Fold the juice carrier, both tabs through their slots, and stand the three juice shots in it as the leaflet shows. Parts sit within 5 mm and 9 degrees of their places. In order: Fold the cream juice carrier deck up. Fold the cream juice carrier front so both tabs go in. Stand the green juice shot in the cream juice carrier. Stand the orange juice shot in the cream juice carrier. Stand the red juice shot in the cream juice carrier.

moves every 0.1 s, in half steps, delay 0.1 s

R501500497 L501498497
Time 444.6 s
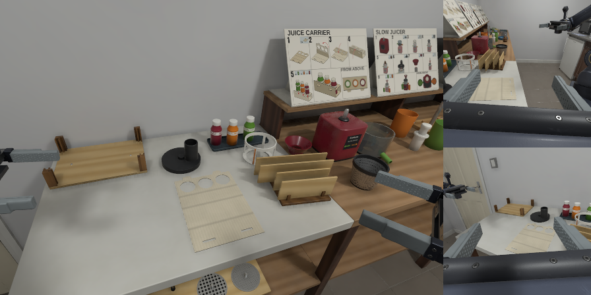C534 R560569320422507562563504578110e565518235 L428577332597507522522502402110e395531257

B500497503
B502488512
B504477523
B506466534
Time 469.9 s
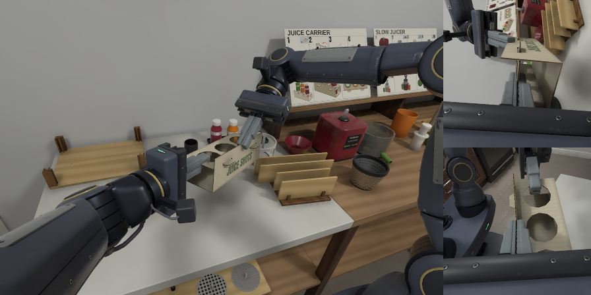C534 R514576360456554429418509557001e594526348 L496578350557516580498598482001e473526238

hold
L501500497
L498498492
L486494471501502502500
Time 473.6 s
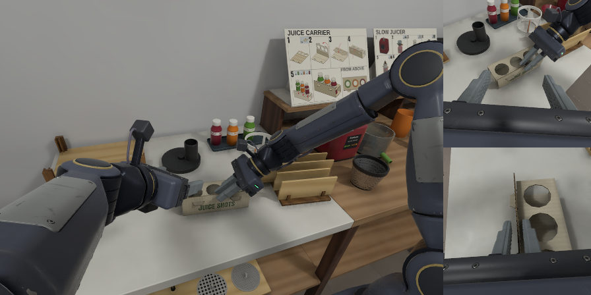C534 R503630376428568486479498598022e591532356 L483590349535555576591500458080e482522237

hold
R502494499
R502470499
R502442503500502500528
R507422517501506502500
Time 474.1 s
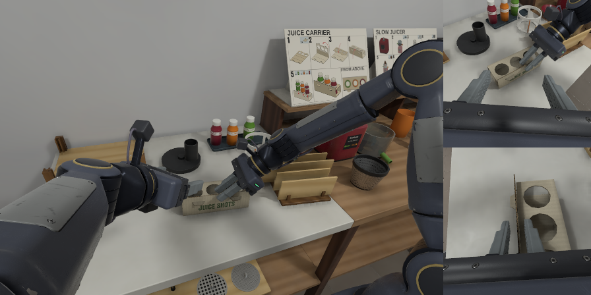C534 R503628376427567486480498598022e591531355 L483590349535555576591500458080e482522237

R513418539501514502500
R524440569500524500500
R531464593501532502500
R536480604499536503500
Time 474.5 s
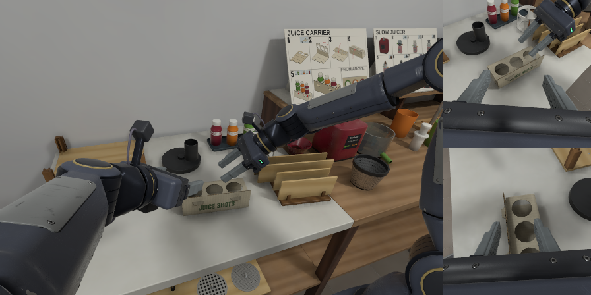C534 R506612385426567494490498599050e596525346 L483590349535555576591500458080e482522237

R538486608499536503500
R537488606501536502500
R538490608501538502500
R539494607502538503500
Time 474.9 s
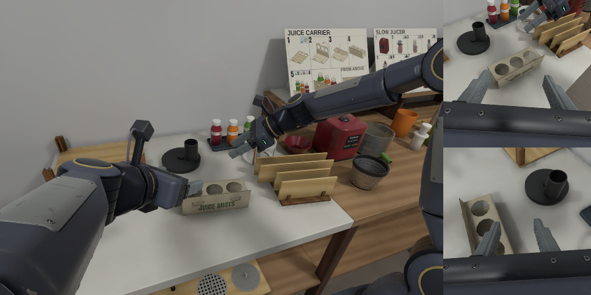C534 R514609408426566514516498599050e597526348 L483590349535555576591500458080e482522237

R539496607502538503500
R540498604501536502500
R539498602501536502500
R541502606499538503500
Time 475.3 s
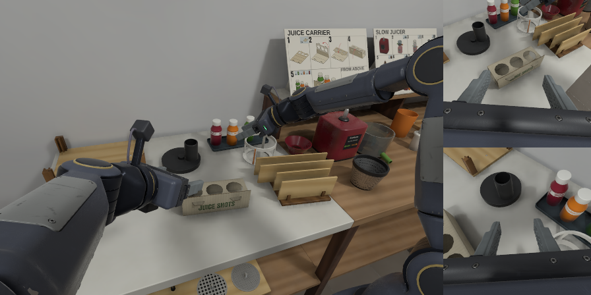C534 R522608431432565534543498590050e594529352 L483590349535555576591500458080e482522237

R542502607499538503500
R540502604501536502500
R540504600501536502500
R537504594501534502500
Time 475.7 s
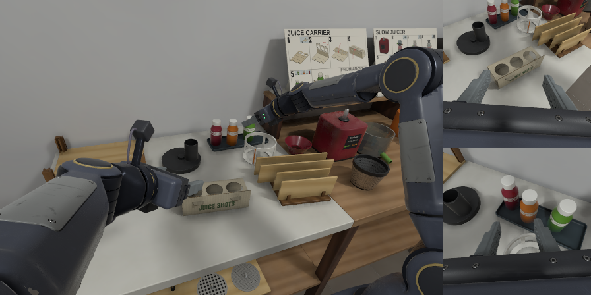C534 R531609454442564551566500575050e588535359 L483590349535555576591500458080e482522237

R535504588501532502500
R528502567503526501500
R518502543503518501500
R508500518
